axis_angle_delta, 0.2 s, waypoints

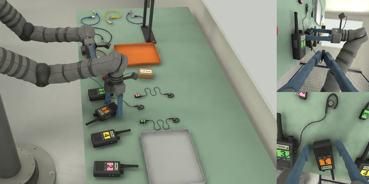R 590 -263 828, -4 -1 -100, 38 -92 -1, 82. L 536 -92 919, 6 -99 -11, -7 -12 99, 8. Camera 403 -1321 1911, 20 71 -68, 97 -22 6

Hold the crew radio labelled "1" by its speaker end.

right position: -0.1 0.0 -0.3; rotation: -0.80 0.43 0.42 0.4
left rotation: 0.34 0.19 0.92 0.7; gripper: 0.0
